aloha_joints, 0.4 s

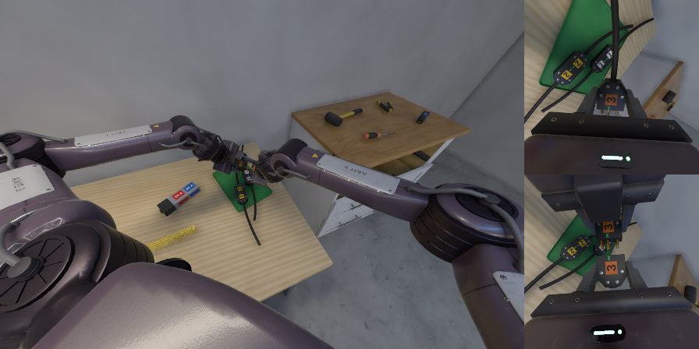R joints 87 -11 -98 71 -43 -24 59, 527 287 1018, 48 52 -71, 80 7 59, 50. L joints 96 87 -105 115 -46 -16 25, 528 373 1006, 59 -6 -80, 80 8 59, 49. Torso joints 782. Base. Head 29 47. Camera 126 43 1493, 60 33 -73, 49 -87 0
[1.679, 1.517, -1.841, 2.010, -0.805, -0.282, 0.434, 0.45, 1.525, -0.190, -1.713, 1.247, -0.742, -0.419, 1.032, 0.45, 0.782, 0.000, 0.000, 0.000, 0.508, 0.816]

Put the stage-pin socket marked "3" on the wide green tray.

[1.671, 1.503, -1.832, 2.039, -0.795, -0.298, 0.464, 0.36, 1.523, -0.190, -1.715, 1.244, -0.731, -0.417, 1.025, 0.36, 0.782, 0.000, 0.000, 0.000, 0.507, 0.816]
